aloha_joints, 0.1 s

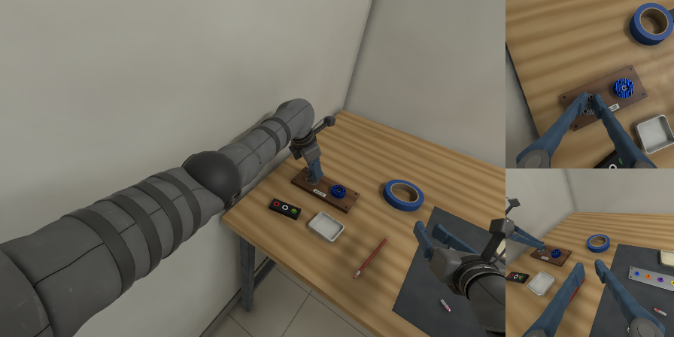R joints 85 57 -124 127 10 -71 -52, 563 -230 142, 87 13 -47, 14 -99 0, 22. L joints 64 -6 -23 23 57 -78 -20, 766 37 52, 26 -34 -90, -79 -61 0, 9. Camera 119 35 639, 69 23 -68, 33 -94 1
[1.114, -0.102, -0.397, 0.402, 0.987, -1.365, -0.352, 0.07, 1.477, 1.001, -2.165, 2.215, 0.173, -1.237, -0.914, 0.18]

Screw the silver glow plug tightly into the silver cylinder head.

[1.115, -0.102, -0.397, 0.400, 0.987, -1.363, -0.353, 0.09, 1.477, 1.001, -2.165, 2.215, 0.173, -1.237, -0.914, 0.18]
